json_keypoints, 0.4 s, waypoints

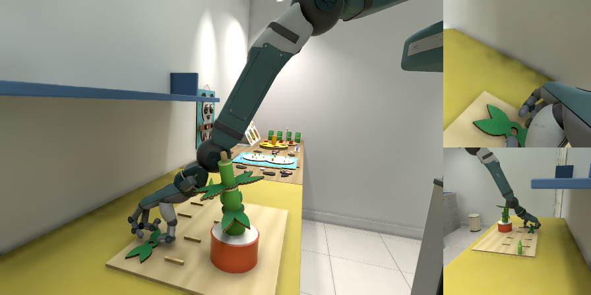R 712 48 17, 10 29 -95, 94 -35 0, 23, tips 16 21 106, 17 73 108, 6 43 74. Camera 563 521 324, 0 -98 -19, -100 -1 4
{"arm": {"points": [699.9, 14.0, 130.9, 692.3, 55.6, 16.6, 732.5, 40.7, 16.5], "thumb": [16.3, 20.5, 106.1], "index": [16.6, 73.4, 107.6], "middle": [6.0, 43.4, 74.1]}}

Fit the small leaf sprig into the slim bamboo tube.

{"arm": {"points": [699.8, 14.0, 118.1, 692.4, 55.7, 3.8, 732.5, 40.9, 3.8], "thumb": [16.3, 20.3, 106.1], "index": [16.3, 73.5, 107.9], "middle": [6.0, 43.4, 73.4]}}
